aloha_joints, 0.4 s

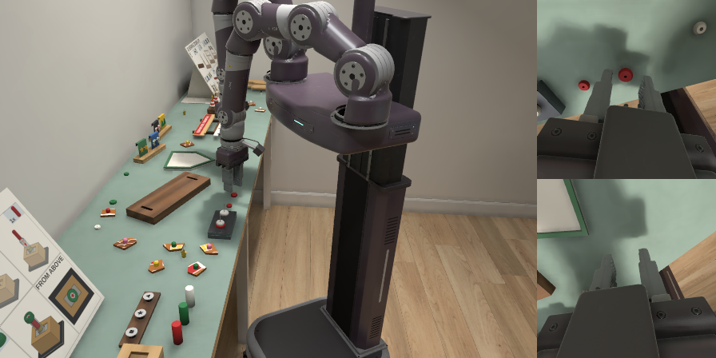R joints 65 22 57 106 0 -4 1, 161 -404 88, 0 0 -100, -91 -42 0, 32. L joints -61 58 21 90 -2 11 3, 248 -150 38, 1 0 -100, -87 -50 -1, 36. Torso joints 837. Base. Camera 655 983 678, -37 -81 -46, -91 42 1
[-1.068, 1.015, 0.364, 1.566, -0.033, 0.189, 0.052, 0.38, 1.129, 0.377, 0.995, 1.846, 0.000, -0.078, 0.009, 0.34, 0.837, 0.000, 0.000, 0.000]

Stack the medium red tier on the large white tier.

[-1.068, 1.027, 0.363, 1.556, -0.033, 0.189, 0.053, 0.38, 1.126, 0.381, 0.995, 1.843, 0.000, -0.079, 0.013, 0.34, 0.837, 0.000, 0.000, 0.000]
